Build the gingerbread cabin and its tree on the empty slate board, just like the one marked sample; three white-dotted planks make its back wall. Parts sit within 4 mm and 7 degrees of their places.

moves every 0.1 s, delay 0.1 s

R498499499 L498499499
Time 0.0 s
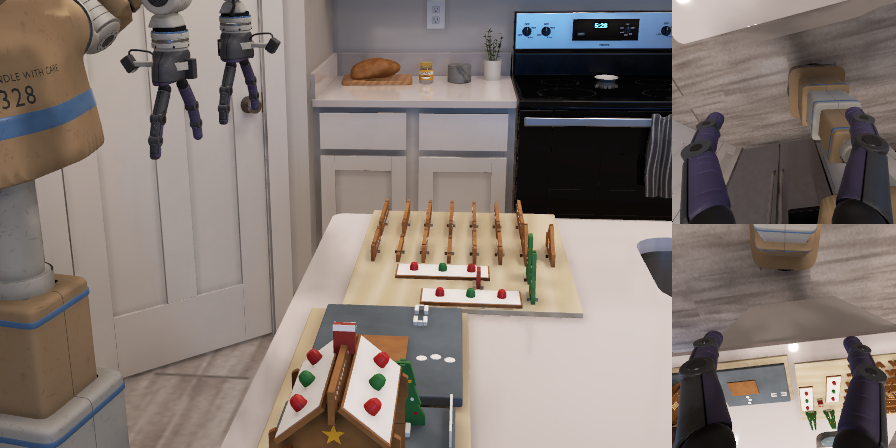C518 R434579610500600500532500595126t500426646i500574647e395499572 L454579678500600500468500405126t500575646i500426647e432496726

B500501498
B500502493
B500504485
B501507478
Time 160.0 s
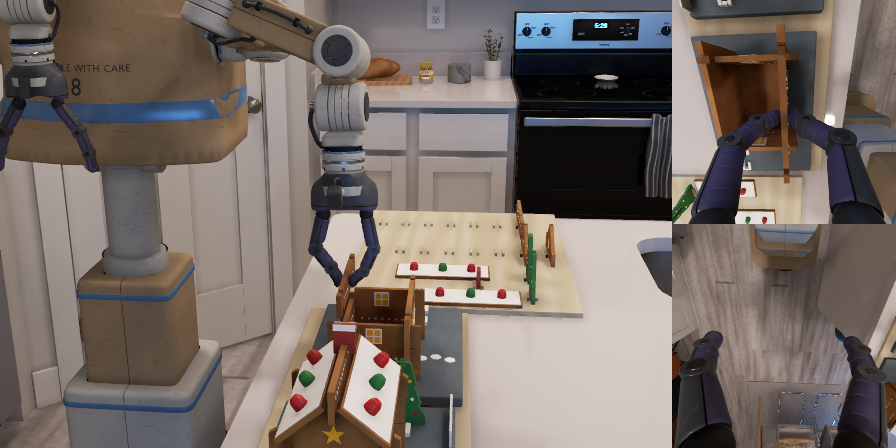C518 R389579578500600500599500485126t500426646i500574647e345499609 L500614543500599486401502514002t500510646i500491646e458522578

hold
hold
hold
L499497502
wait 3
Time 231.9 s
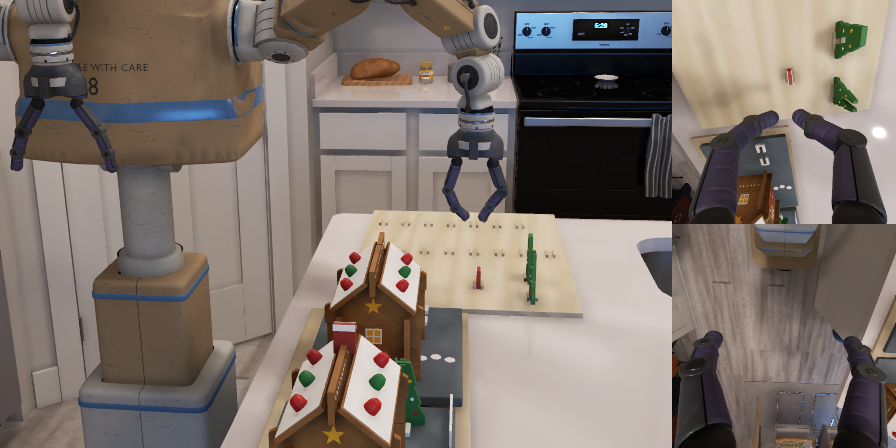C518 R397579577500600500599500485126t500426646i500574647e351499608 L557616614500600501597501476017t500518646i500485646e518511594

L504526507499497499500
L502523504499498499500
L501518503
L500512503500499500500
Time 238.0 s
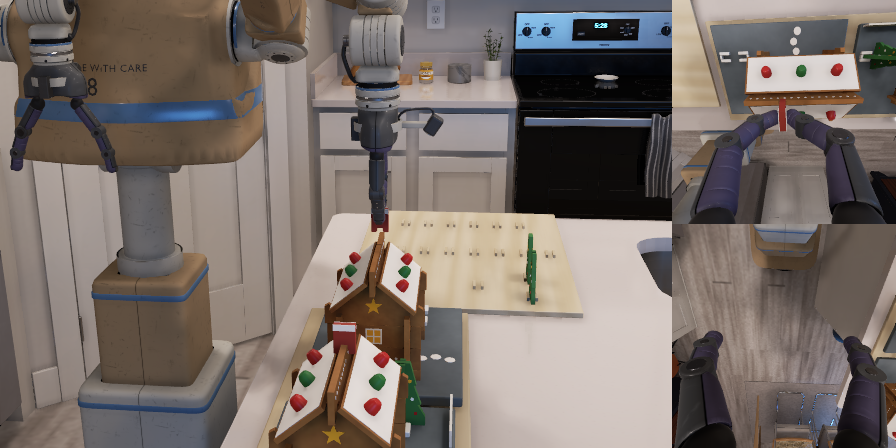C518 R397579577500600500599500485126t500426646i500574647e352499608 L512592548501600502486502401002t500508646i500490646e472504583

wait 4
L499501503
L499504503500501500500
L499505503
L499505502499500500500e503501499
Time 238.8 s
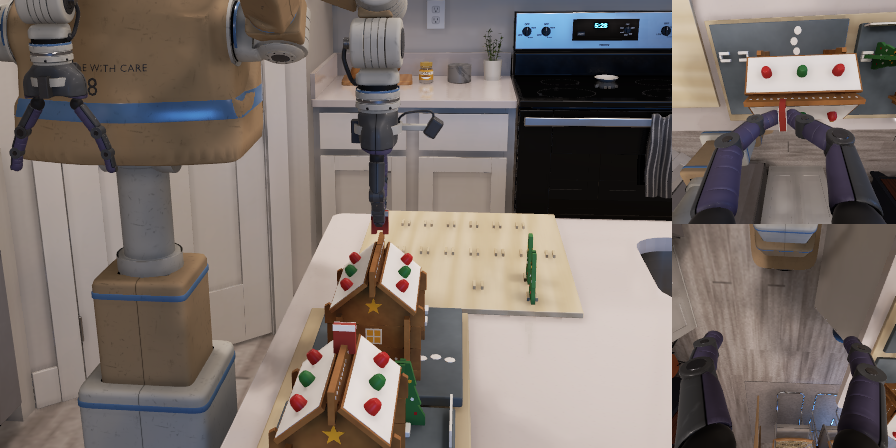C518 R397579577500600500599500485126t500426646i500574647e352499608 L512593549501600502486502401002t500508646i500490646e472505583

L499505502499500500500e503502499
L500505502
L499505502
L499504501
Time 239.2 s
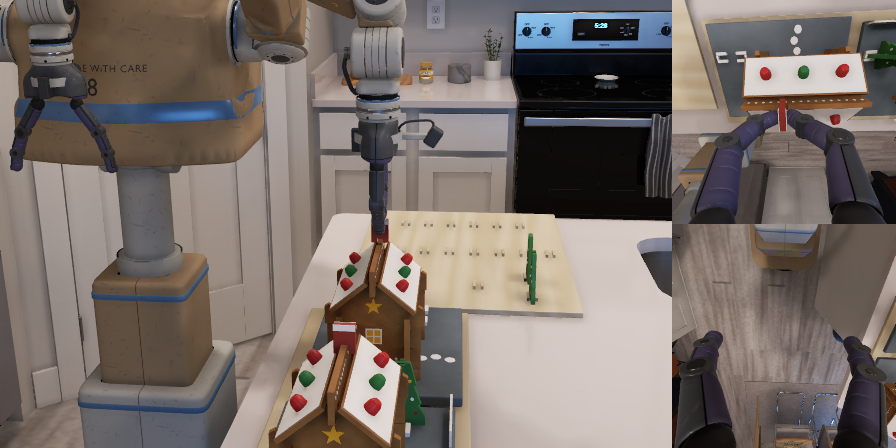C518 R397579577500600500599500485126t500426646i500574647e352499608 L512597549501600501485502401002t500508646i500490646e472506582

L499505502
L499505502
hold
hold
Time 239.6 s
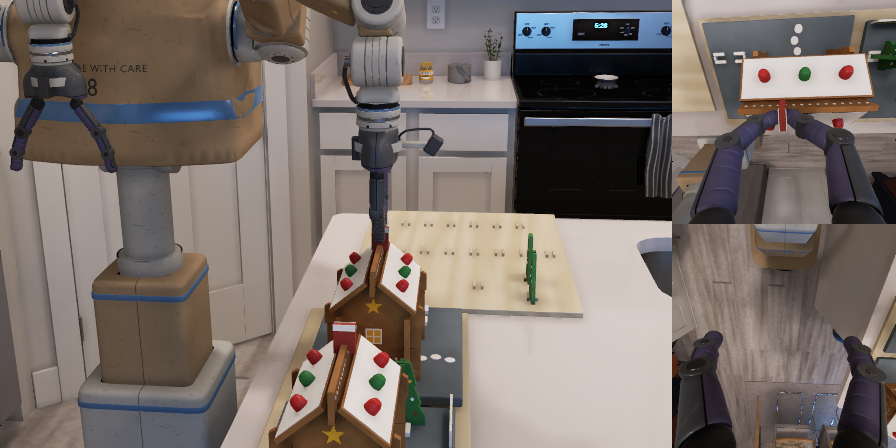C518 R397579576500600500599500485126t500426646i500574647e352499608 L512599549501600501485502401002t500508646i500490646e472508581

hold
hold
Lt500496498i500506498
Lt500500499i500501500
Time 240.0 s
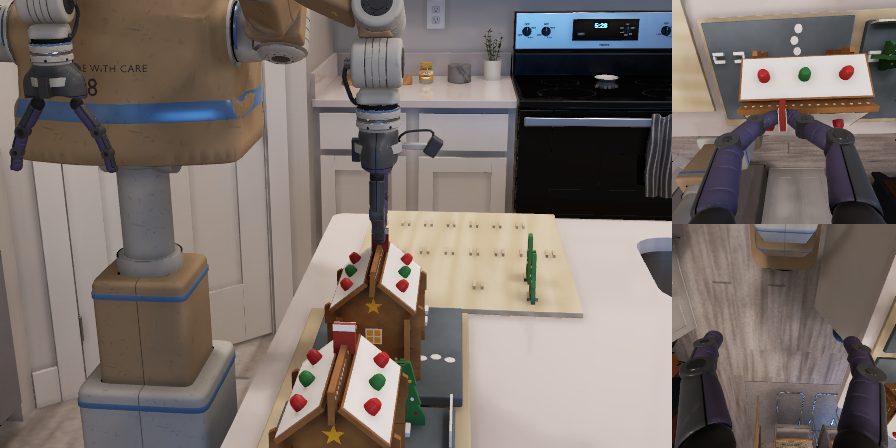C518 R397579577500600500599500485126t500426646i500574647e352499608 L512600549501600501485501401002t500508646i500490646e472508581

Lt500502500i500498500
Lt500504500i500496500
Lt500509500i500492500
hold
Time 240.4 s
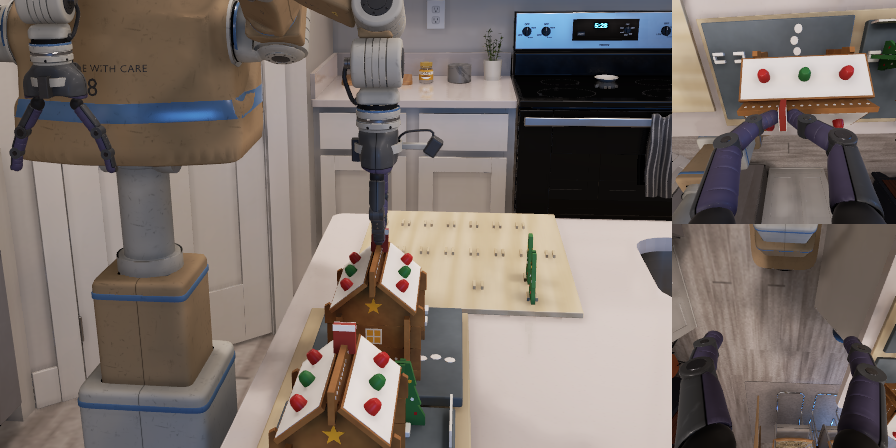C518 R397579577500600500599500485126t500426646i500574647e352499608 L512600549501600501485501401007t500511646i500487646e472508581

Li500496500
hold
L499494502
L499486502
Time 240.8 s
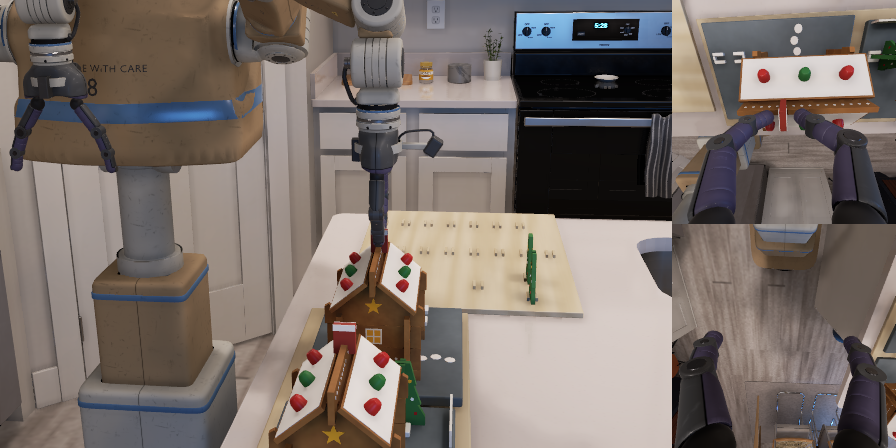C518 R397579577500600500599500485126t500426646i500574647e352499608 L512600549501600501485501401021t500519646i500481646e472508581

L506485502499497500500
L517491504499491500500
L532496507498483500500
L544501510497477501500
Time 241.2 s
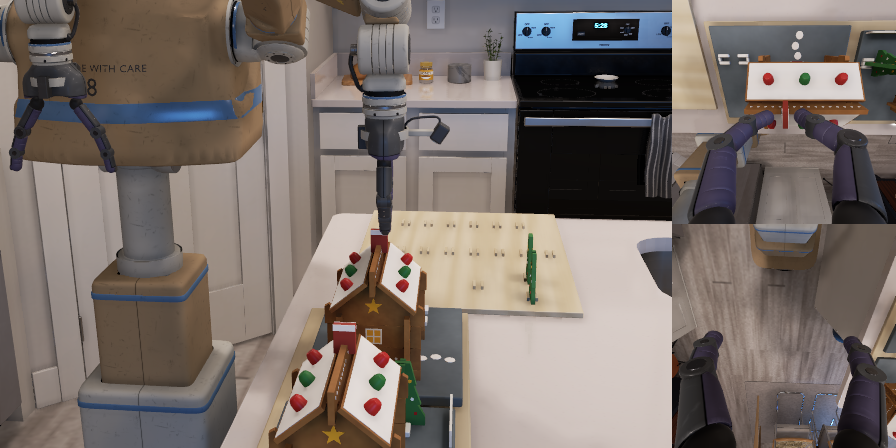C518 R396579577500600500599500485126t500426646i500574647e352499608 L516595549501600501492501400021t500519646i500481646e475505583

L554505516497471501500
L560509523497467500500
L561512530498466500500
L558515535498466500500
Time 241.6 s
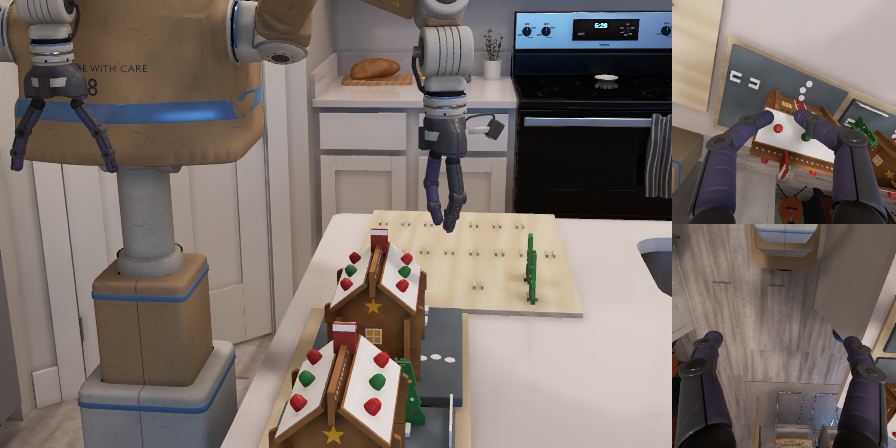C518 R397579576500600500599500485126t500426646i500574647e352499608 L539598556500600497534497406021t500519646i500481646e493506584

L554517541499466500500
L552520547500466500500
L547523550501468500500
L540525552501469500500
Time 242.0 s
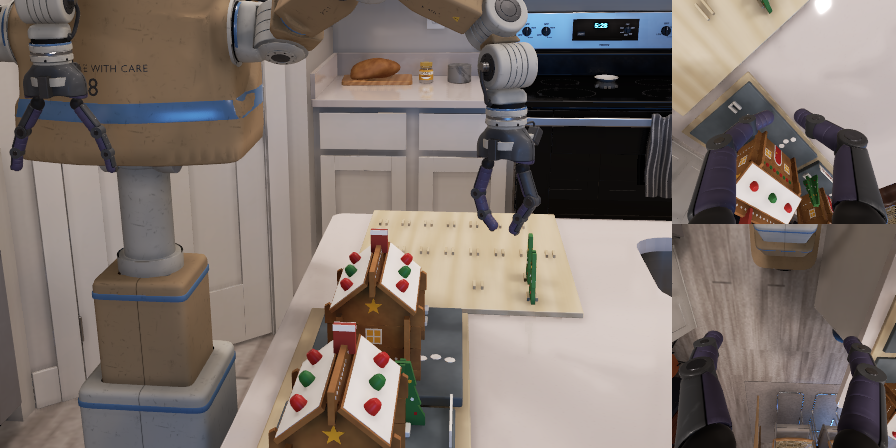C518 R397579577500600500599500485126t500426646i500574647e351499608 L563607575501600496576497435021t500519646i500481646e514510592

L531523549501473500500
L523519543502478500500e528512521
L516516535502482500500e521511517
L508511523501489500500
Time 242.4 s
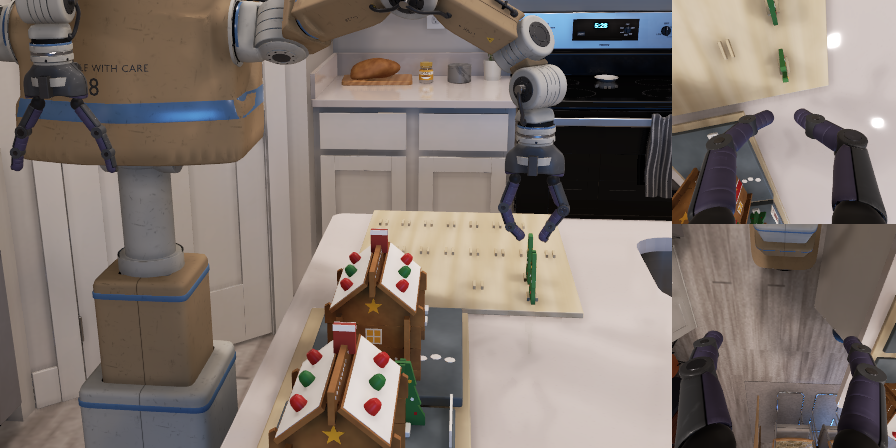C518 R397579577500600500599500485126t500426646i500574647e351499608 L578618596500600499596499473021t500519646i500481646e529516602

L504506513501494499500
L501501506
hold
hold
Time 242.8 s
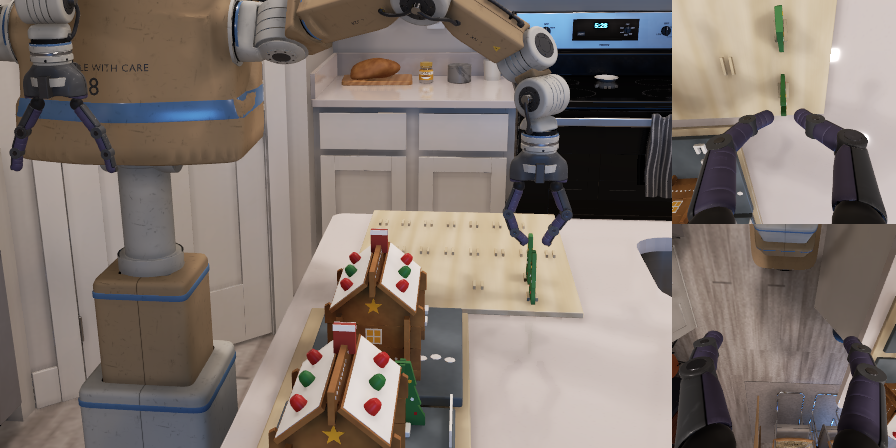C518 R396579576500600500599500485126t500426646i500574647e351499608 L581622603501600500599500484021t500519646i500481646e532519605

hold
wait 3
L498498501
hold
L499498501
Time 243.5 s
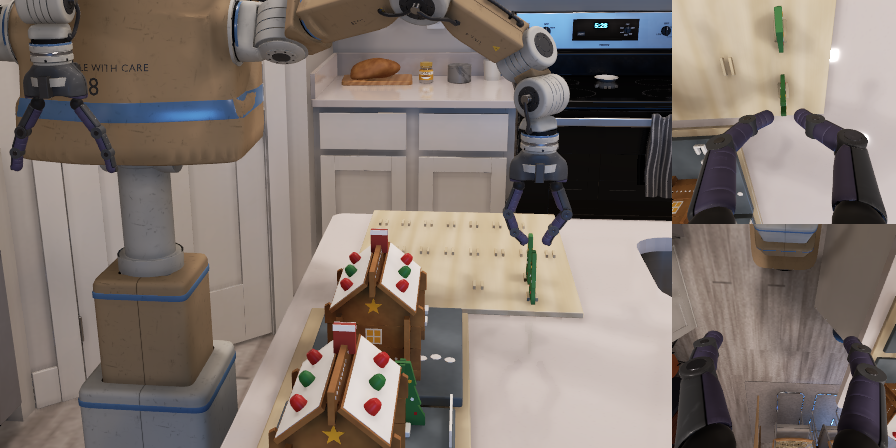C518 R397579577500600500599500485126t500426646i500574647e351499608 L581621603501600500599499484021t500519646i500481646e532519605

hold
L499499501
L498503501
L498508502
L499512502499500501500
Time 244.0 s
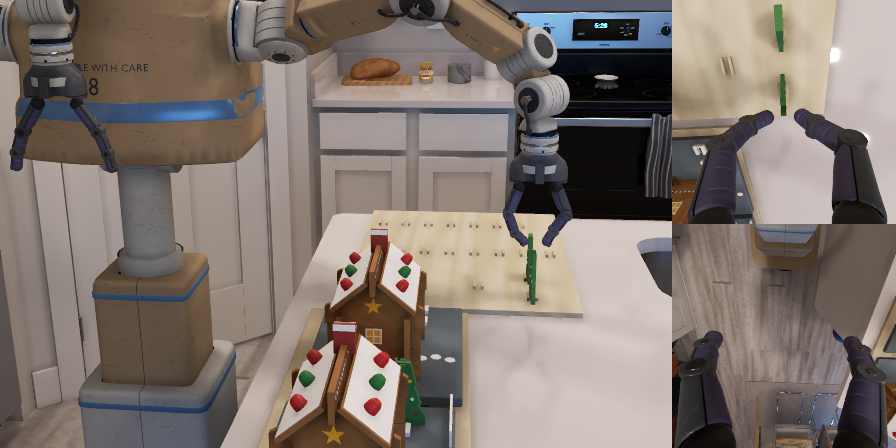C518 R397579577500600500599500485126t500426646i500574647e351499608 L580622603501600500599499484021t500519646i500481646e532519605

L499515501
L499518501
L498519502
L498517501
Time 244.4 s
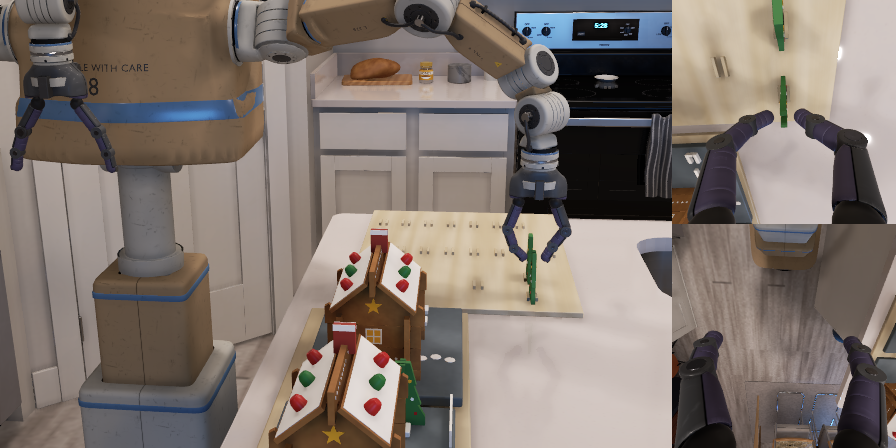C518 R397579577500600500599500485126t500426646i500574647e351499608 L581630603500600500599500484021t500519646i500481646e535525606

L499516501
L499513501
L499510502
hold
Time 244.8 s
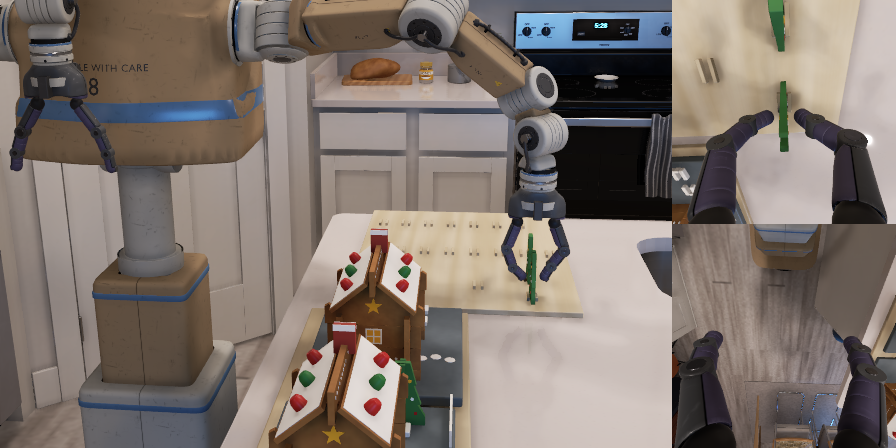C518 R397579576500600500599500485126t500426646i500574647e351499608 L580638603500600500599500484021t500519646i500481646e536530607

hold
L498498501
hold
Lt500495500i500505500
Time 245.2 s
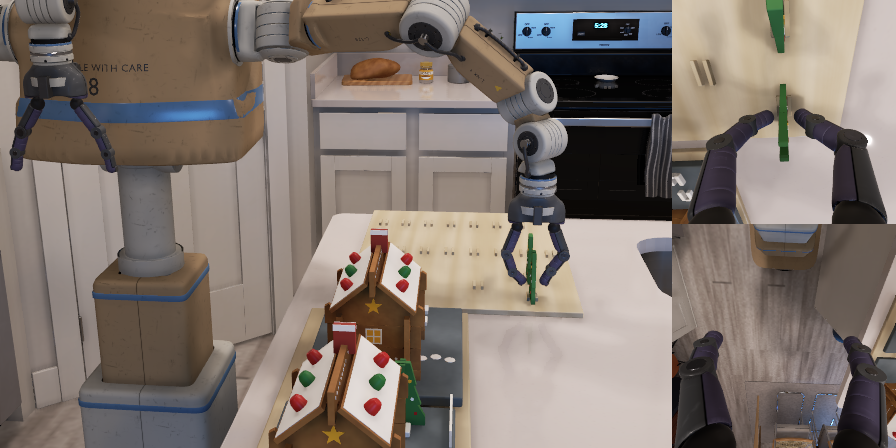C518 R396579577500600500599500485126t500426646i500574647e351499608 L580639603500600500599500484021t500519646i500481646e537531607

hold
Lt500495500
Lt500495500i500505500
Lt500495500i500505500
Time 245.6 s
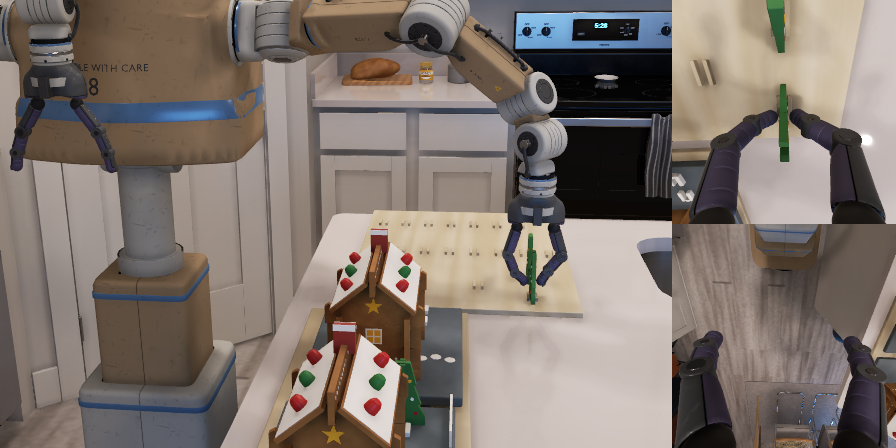C518 R397579577500600500599500485126t500426646i500574647e351499608 L580639603500600500599500484011t500514646i500486646e537531607

Lt500495500i500505500
Lt500495500i500505500
Lt500498499i500504498
Lt500496497i500509495
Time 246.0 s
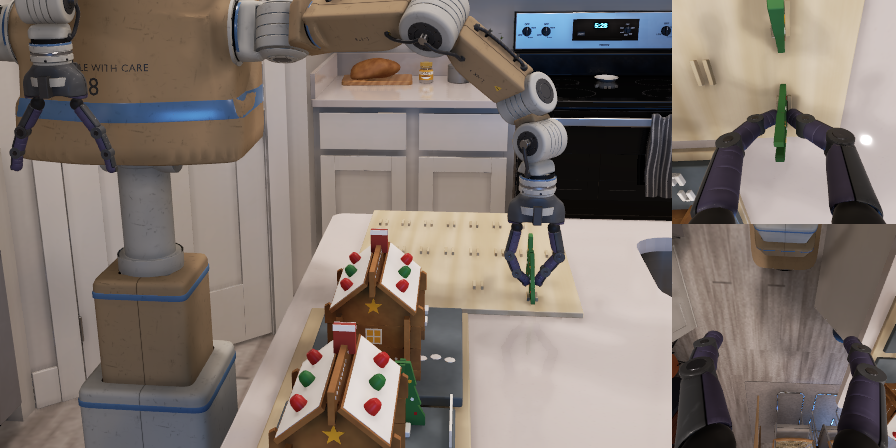C518 R397579577500600500599500485126t500426646i500574647e351499608 L580639603500600500599500484004t500509647i500489647e537531607

Lt500492495i500514493
L499497501t500492496i500512495
L499490501
L498483502
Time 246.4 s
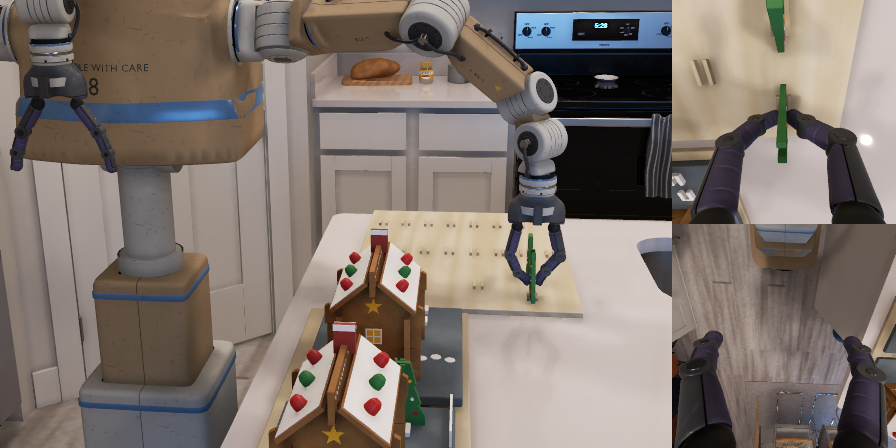C518 R397579577500600500599500485126t500426646i500574647e351499608 L581639603500600500599500484002t500509645i500491646e536531607

L498480502
L499482502
L499488501
hold
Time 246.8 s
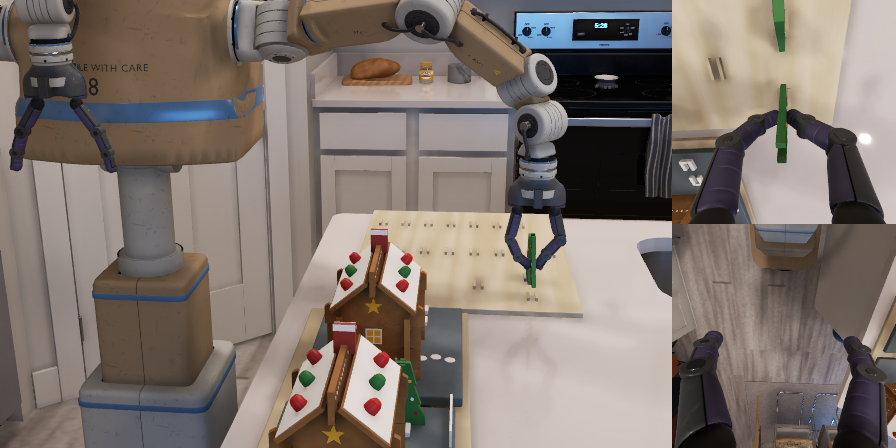C518 R396579577500600500599500485126t500426646i500574647e351499608 L580632603500600499599500484002t500509645i500491646e535526606

hold
hold
L498489501
L495478500500500499500
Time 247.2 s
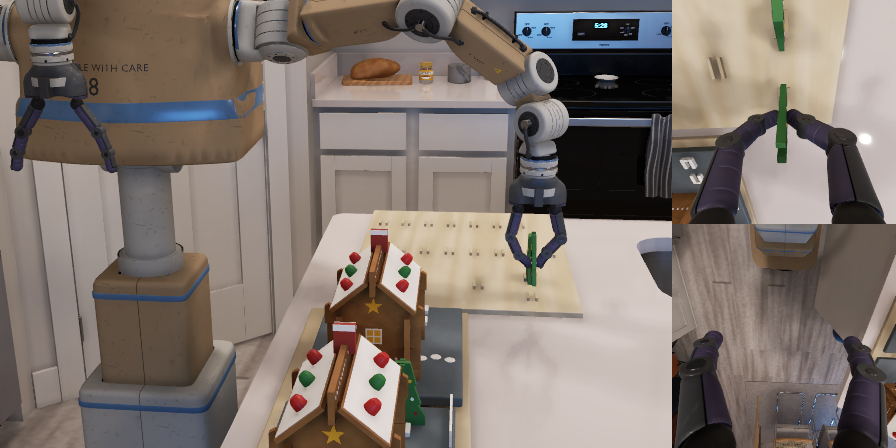C518 R397579577500600500599500485126t500426646i500574647e351499608 L580631603500600500599500484002t500509645i500491646e535526606

L485468496500500498500
L475463491499500496500
L459465483498499493500
L445469477498499490500
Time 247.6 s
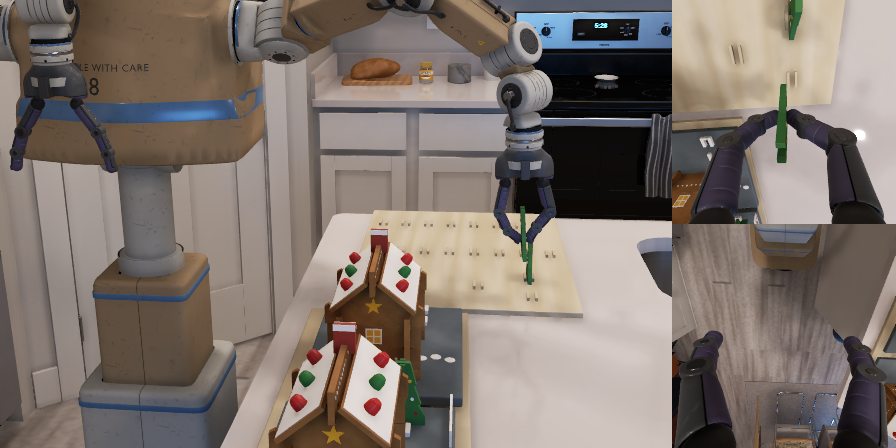C518 R397579577500600500599500485126t500426646i500574647e351499608 L573617599505600498599494484002t500509645i500491646e526515600

L435481473498500489500e425476470
L432494472498500488500e421489475
L434509474498500488500e420506478
L441521477499500490500e427521483
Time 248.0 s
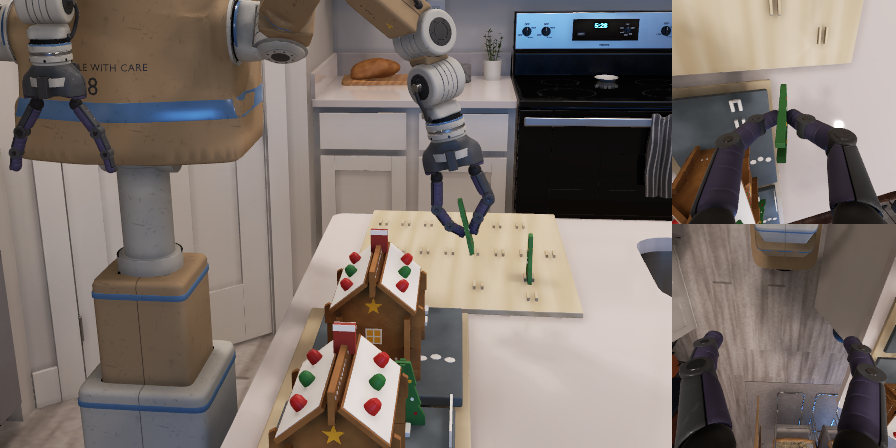C518 R396579576500600500599500485126t500426646i500574647e351499608 L546612585524597495596475485002t500509645i500491646e494504585

L455529482499500493500e443532486
L468533488499500495500e454543488
L482529494499500498500e469542491
L492520499e483531495
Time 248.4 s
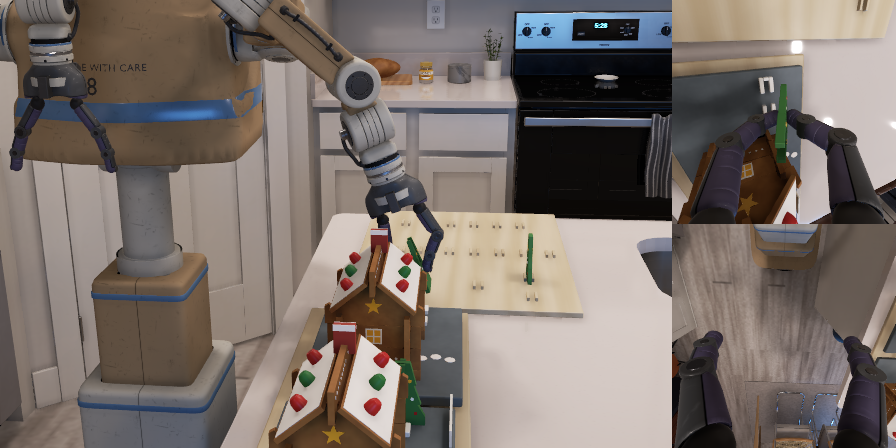C518 R397579576500600500599500485126t500426646i500574647e352499608 L529625577534594494593466486002t500509645i500491646e467517578

L497509501499500500500
L499501502
hold
hold
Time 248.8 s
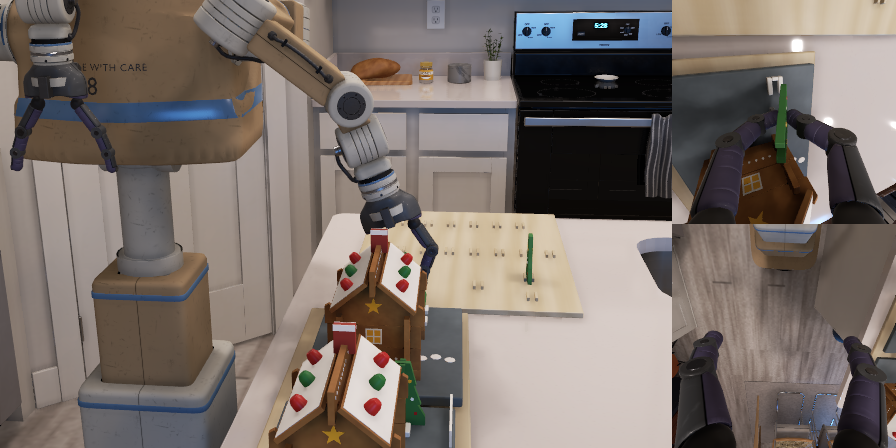C518 R397579577500600500599500485126t500426646i500574647e352499608 L528629576534594494593465486002t500509645i500491646e463526577

L500503500500499500500
L499508500499498501500
L498507501
L498504502
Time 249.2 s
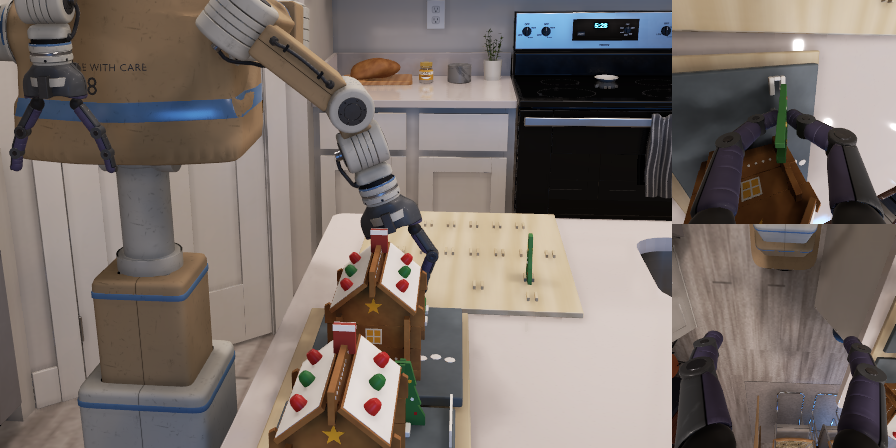C518 R396579576500600500599500485126t500426646i500574647e352499608 L528632576533594494593466488002t500509645i500491646e464527576

L497503502
L497502502
L498502501
L498502501500500501500
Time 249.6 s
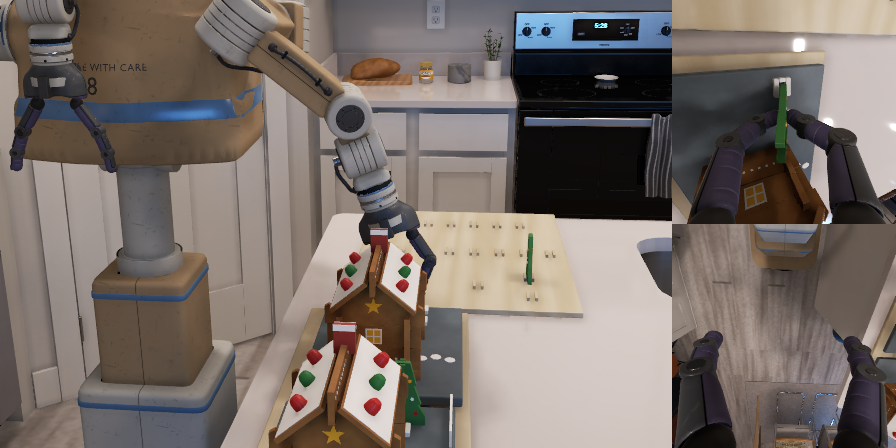C518 R396579577500600500599500485126t500426646i500574647e352499608 L527634576533594494593466488002t500509645i500491646e463529576

L501501501501500506500e515501497
L505500500502500512500e530501495
L507499500503500515500
L506499500503500516500
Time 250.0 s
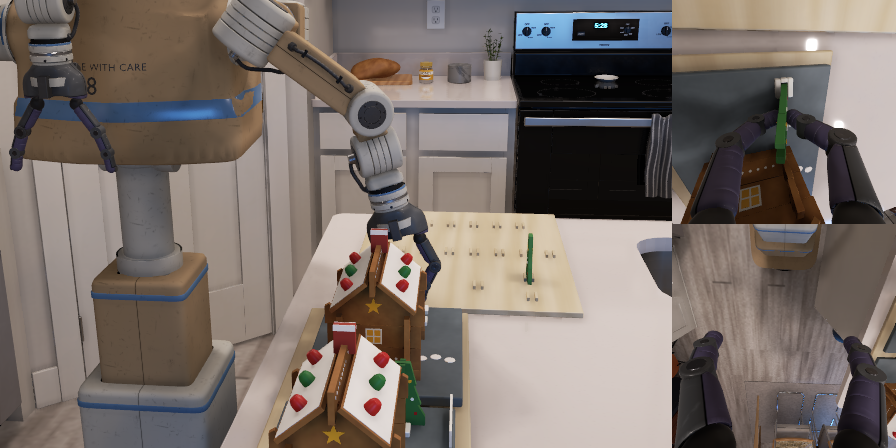C518 R396579577500600500599500485126t500426646i500574647e352499608 L528635576522597496597478488002t500509645i500491646e470530575

L506499500503500516500
L505499500502500514500
L503499501501500510500
L501499501501500506500
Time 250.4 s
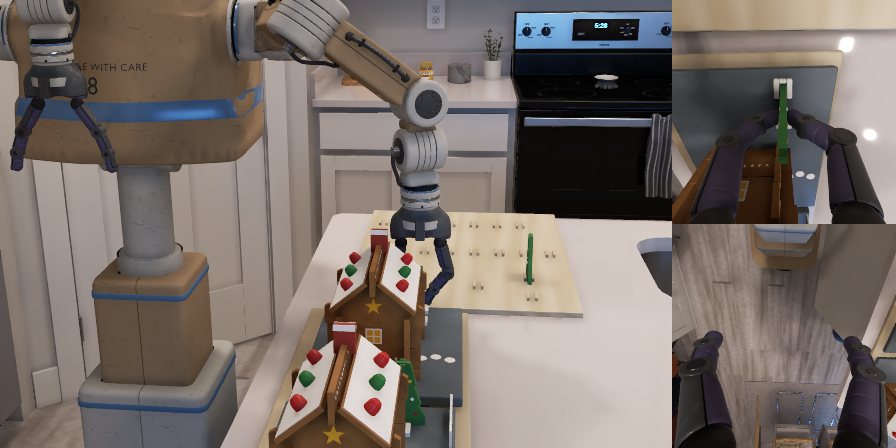C518 R397579577500600500599500485126t500426646i500574647e352499608 L530635575500600499599500487002t500509645i500491646e488528576

hold
hold
Lt500494498i500509497
Lt500498499i500503499
Lt500501500i500499500
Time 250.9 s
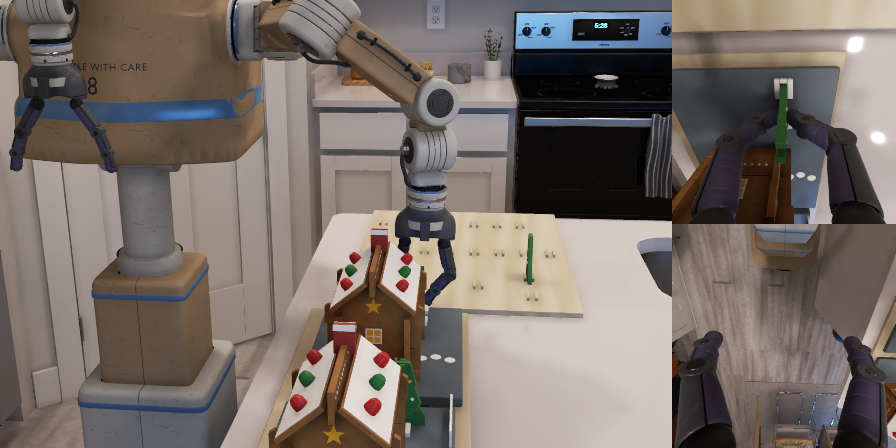C518 R396579577500600500599500485126t500426646i500574647e351499608 L531636575496600500599504487003t500509645i500490646e493528577

Lt500503500i500497500
Lt500505500i500495500
Lt500509500i500492500
Lt500506500i500494500
L499498502
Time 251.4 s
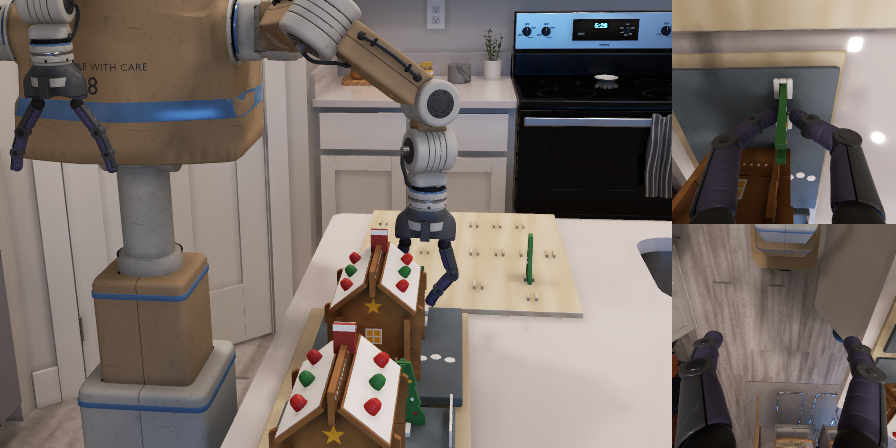C518 R397579576500600500599500485126t500426646i500574647e352499608 L531636575496600500599504487011t500514646i500486646e493528577

L499496502
L499489501
L499481501
L499472502
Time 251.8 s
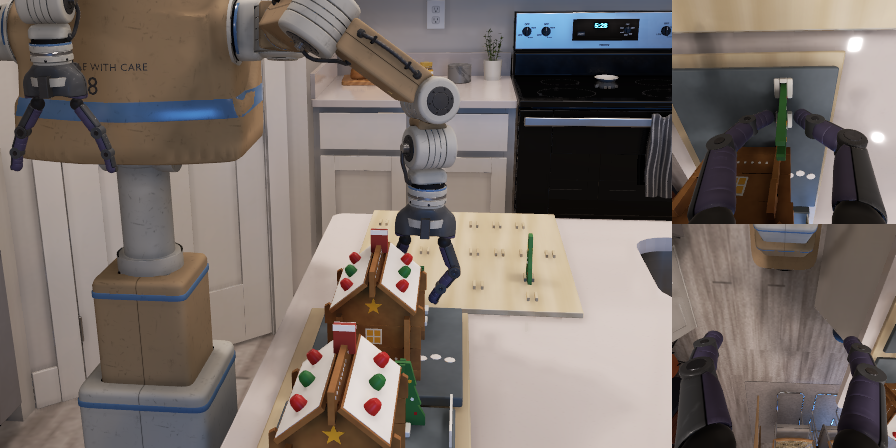C518 R397579577500600500599500485126t500426646i500574647e352499608 L531635576496600500599503487020t500518646i500482646e492527577

L500465502
L503469505
L508478509
L518485516502501500500
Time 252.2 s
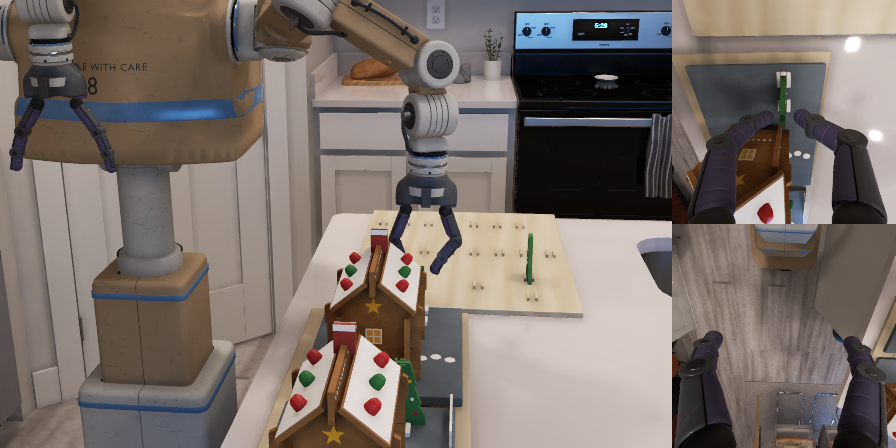C518 R396579577500600500599500485126t500426646i500574647e352499608 L531621576497600499599503487020t500518645i500481646e490518579

L529490524503501499500
L540494533503501498500
L548495540503501498500
L552497545504501498500
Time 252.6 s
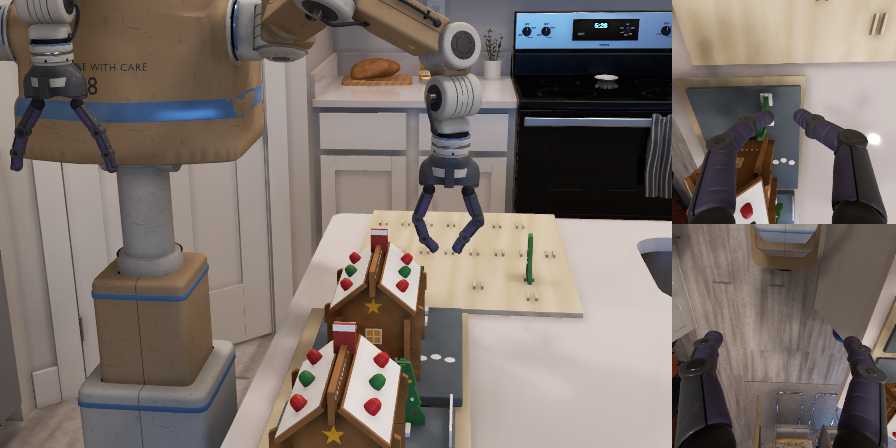C518 R397579576500600500599500485126t500426646i500574647e352499608 L543617586498600503599502486020t500518645i500481646e499517581

L553498545504501498500
L553499544504501498500
L551501542504501497500
L542503535503500497500
